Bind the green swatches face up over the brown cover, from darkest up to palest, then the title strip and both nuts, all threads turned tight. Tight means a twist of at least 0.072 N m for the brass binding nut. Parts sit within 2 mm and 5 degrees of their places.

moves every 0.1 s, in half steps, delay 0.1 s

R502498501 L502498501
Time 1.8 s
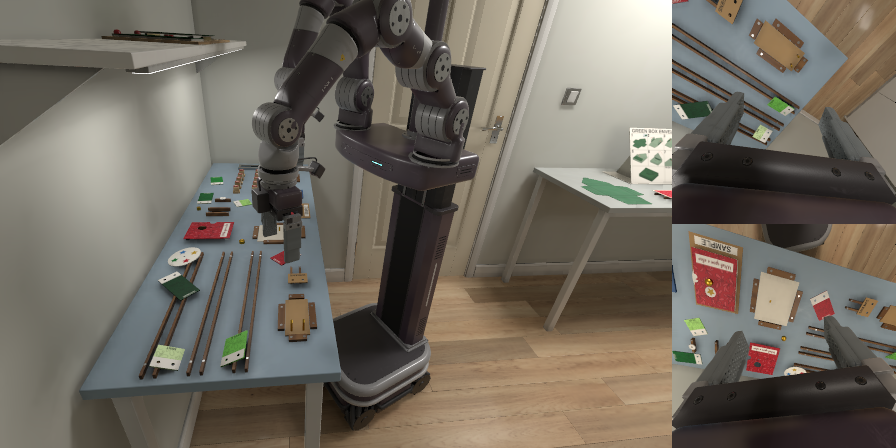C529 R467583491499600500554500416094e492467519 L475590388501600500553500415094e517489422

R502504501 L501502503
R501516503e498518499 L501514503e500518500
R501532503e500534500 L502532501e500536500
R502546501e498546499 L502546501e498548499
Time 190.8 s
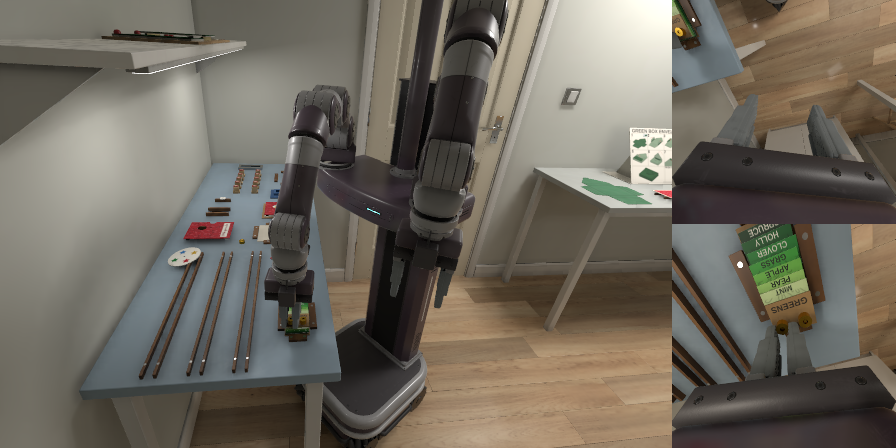C529 R480636382500600500599500488013e489534435 L537594359500600500595500468063e554490409

R491498506499624502500
R492498509501622503500
R494498510501622503500
R495498511500622500500
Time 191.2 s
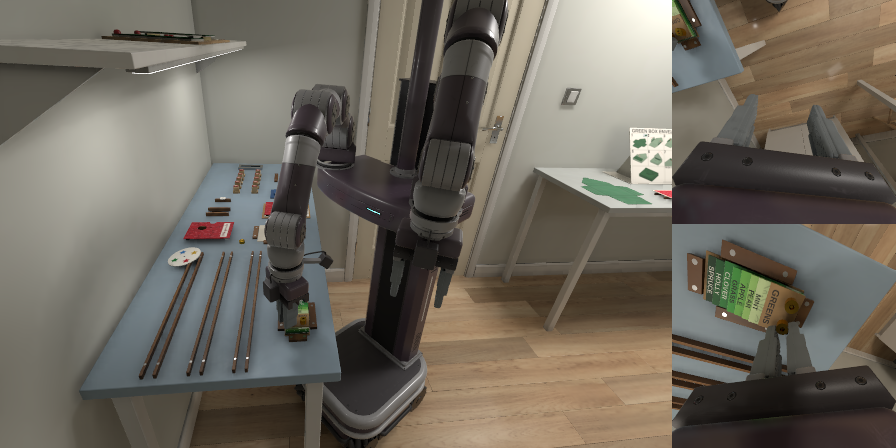C529 R479636383500600500562500422013e488533435 L537594359500600500595500468063e554490409

R498498511500622500500
R500498512501622503500
R502498511501622503500
R505498510500622500500
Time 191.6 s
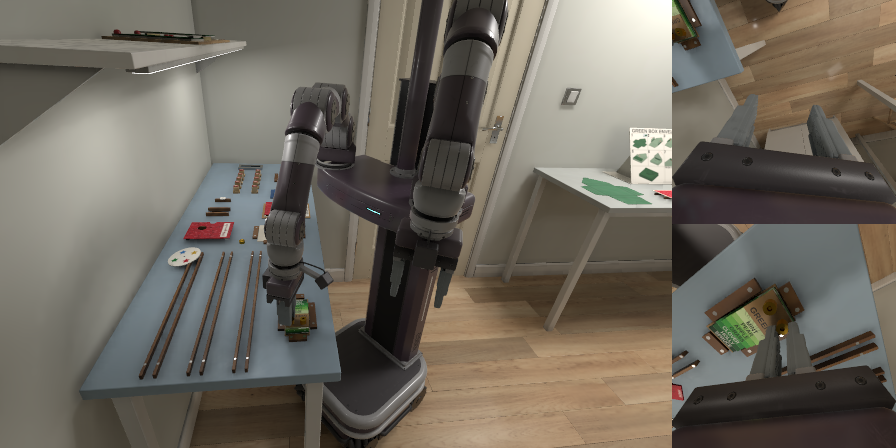C529 R478636385500600500468500405013e487532436 L537594359500600500595500468063e554490409

R506498509500624500500
R509498508502622501500
R507498507502614501500
R506498506500574500500
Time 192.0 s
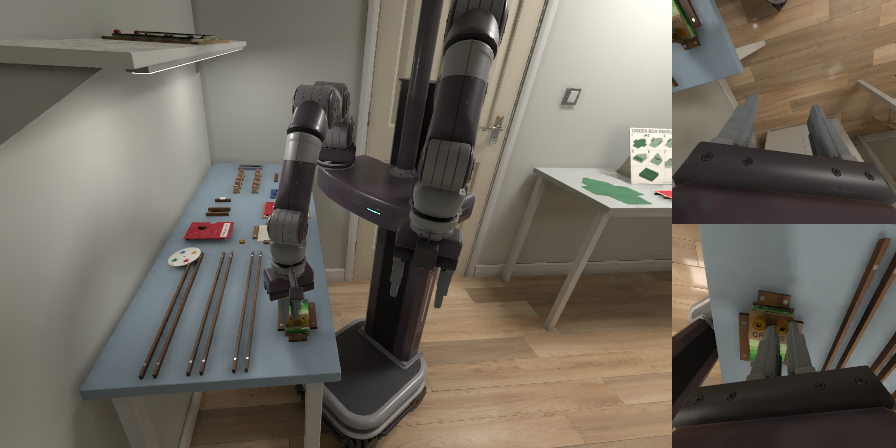C529 R480636387500600501407500464013e488531436 L537594359500600500595500468063e554490409

R502498504
hold
hold
R499498502500498500510
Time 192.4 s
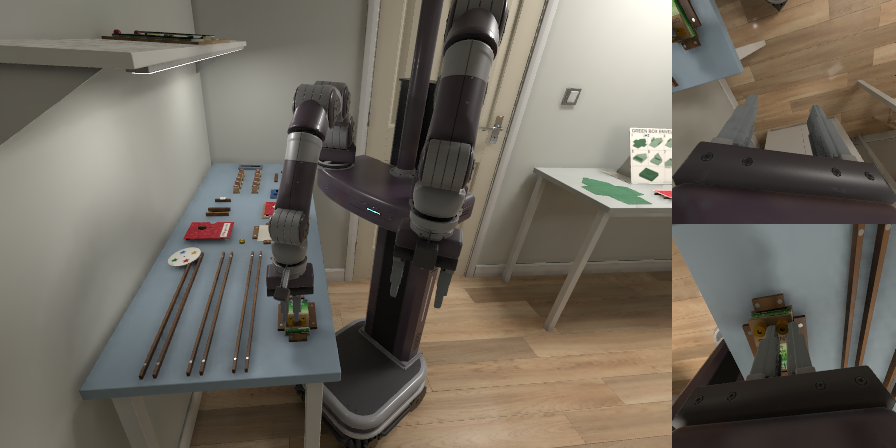C529 R480636387500600500401500485013e488531437 L537594359500600500595500468063e554490409

R499498502500486500504
R497498501500446500500
R494498498498404499500
R492498497498382499500
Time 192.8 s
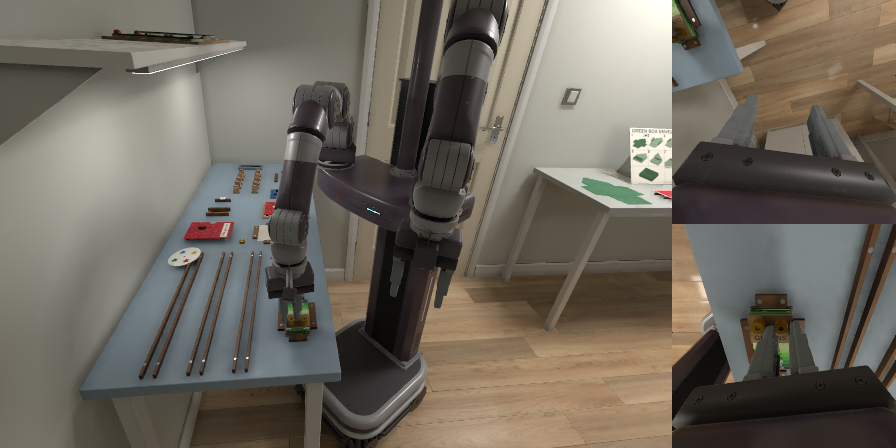C529 R480636387500600501408500460017e488531436 L537594359500600500595500468063e554490409

R492498497498378499500
R494498494500378500500
R497498493500378500500
R500498493498376499500
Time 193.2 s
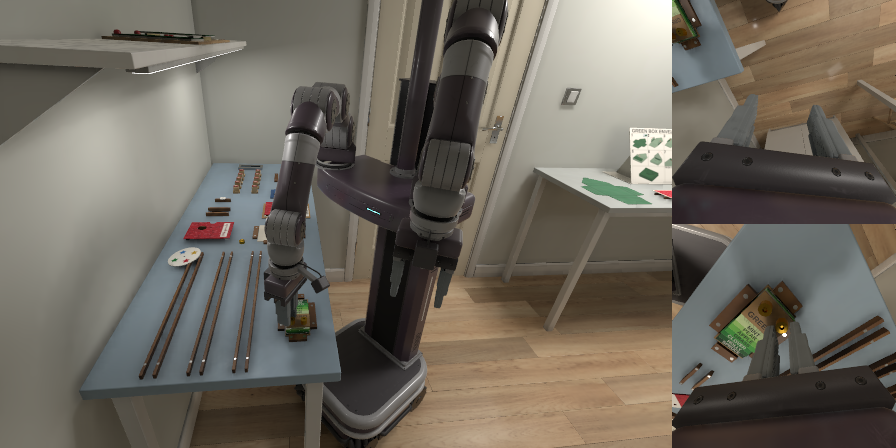C529 R478636385500600500472500404017e487532436 L537594359500600500595500468063e554490409

R500498493499378497500
R502498494501378498500
R506498494500378500500
R508498495498378499500
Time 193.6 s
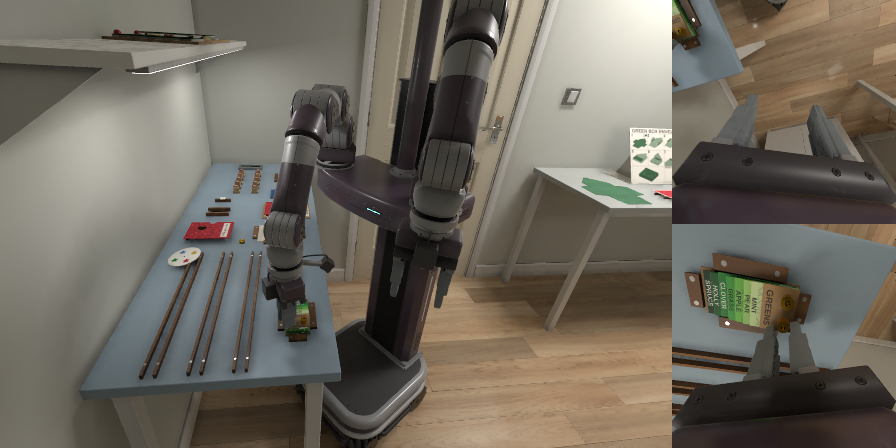C529 R479636383500600500557501418017e487533435 L537594359500600500595500468063e554490409

R508498495498378499500
R508498498498378499500
R509498501500386500492
R505498503500430500500
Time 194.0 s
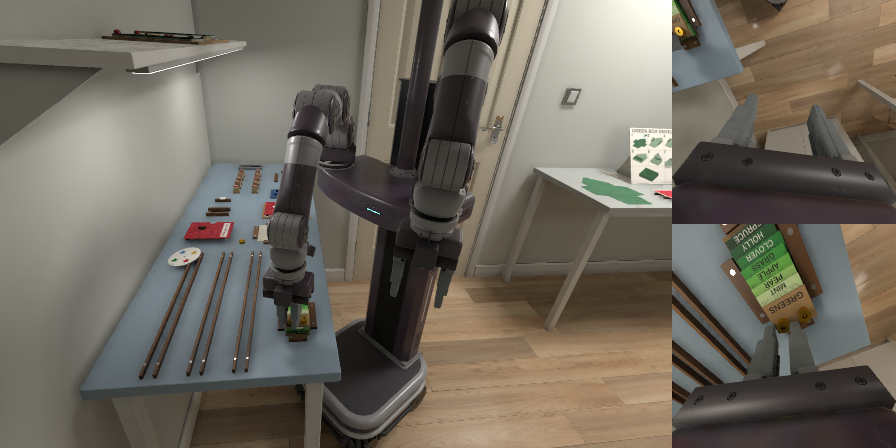C529 R480636382500600499600500491017e488534435 L537594359500600500595500468063e554490410

R501498503500484500500
R495498504500550500500
R492498505500596500494
R491498506500618500500
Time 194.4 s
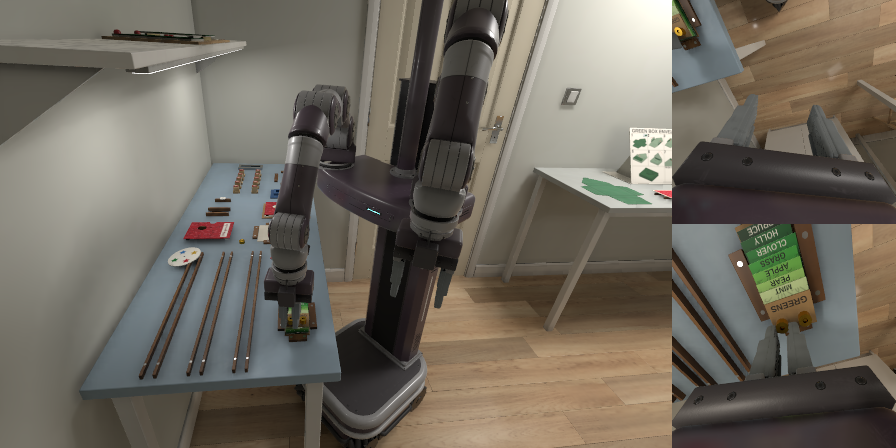C529 R480636382500600500599500487014e489534435 L537594359500600500595500468063e554490409

R492498509500622500500
R494498510502624501500
R495498511502622501500
R495498511502622501500
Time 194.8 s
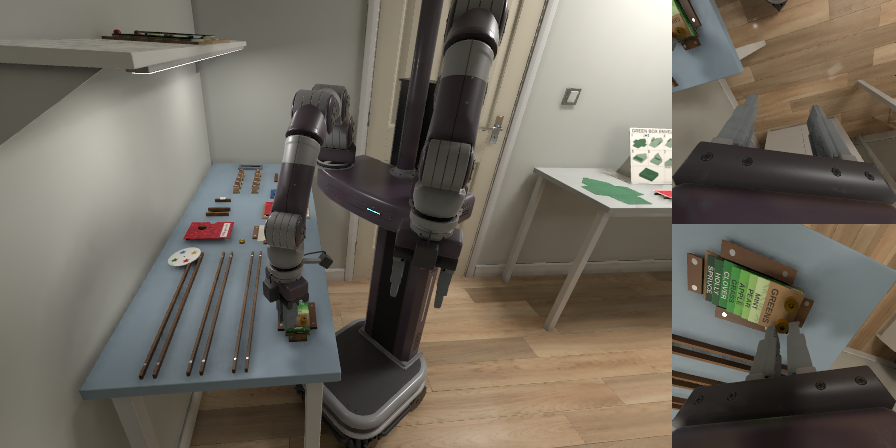C529 R479636383500600500553500415014e488533435 L537594359500600500595500468063e554490410

R497498512499622502500
R501498513499622502500
R504498512502622501500
R505498510502622501500
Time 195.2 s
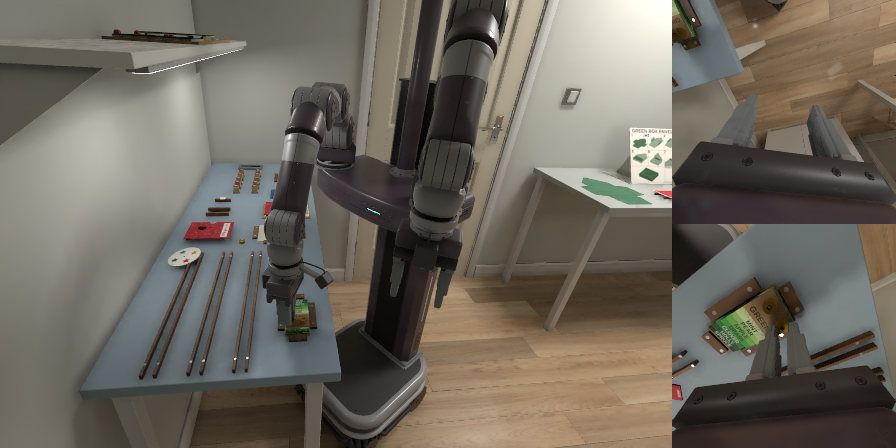C529 R478636385500600500479500402014e487532436 L537594359500600500595500468063e554490409

R506498509502622501500
R509498508499622502500
R508498505499614502500
R505498503500574500500
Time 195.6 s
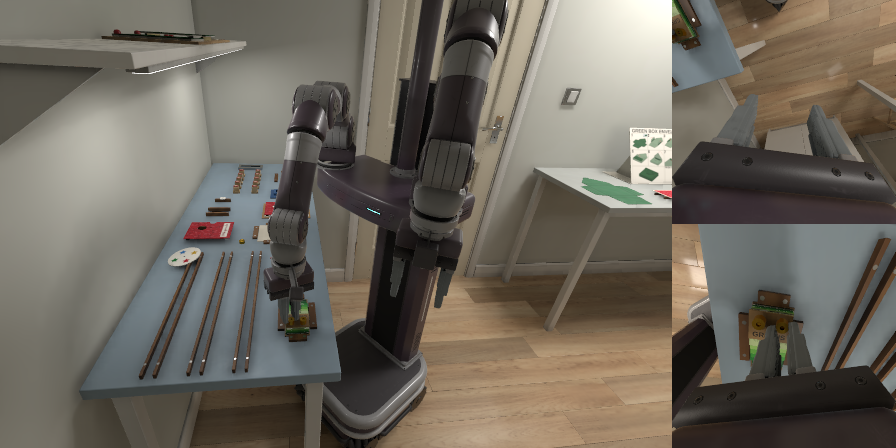C529 R480636387500600500407500464014e488531437 L537594359500600500595500468063e554490409

R501498503500530500500
hold
R499498502
R499498502500498500510
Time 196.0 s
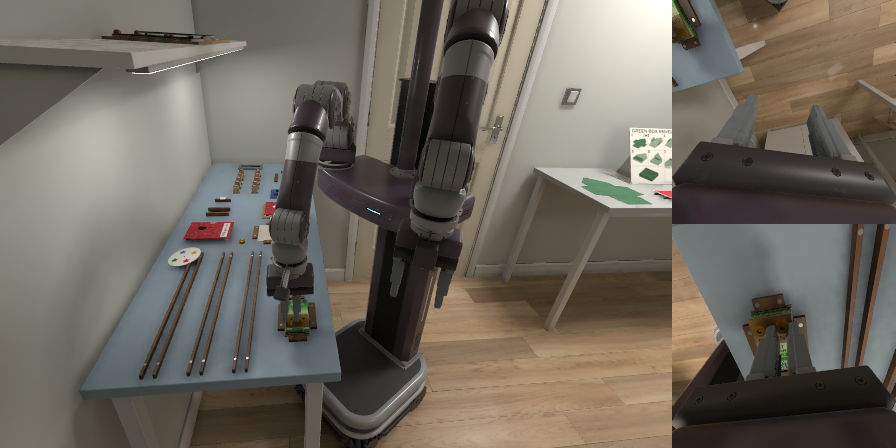C529 R480636387500600500401500486014e488531437 L537594359500600500595500468063e554490409

R499498502500496500504
R499498502500486500500
R497500501500446500500
R493498500498404499500
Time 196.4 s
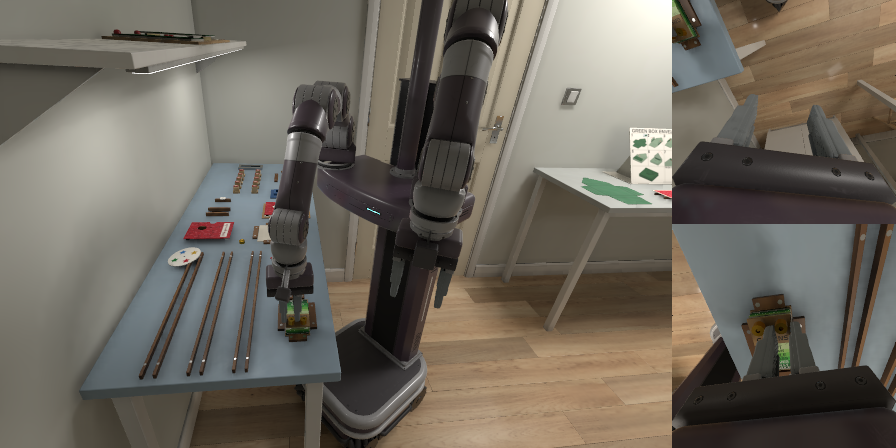C529 R480636387500600501402500481018e488531437 L537594359500600500595500468063e554490409

R491498499498382499500
R492498497498378499500
R496498495500378500500
R497498493500378500500
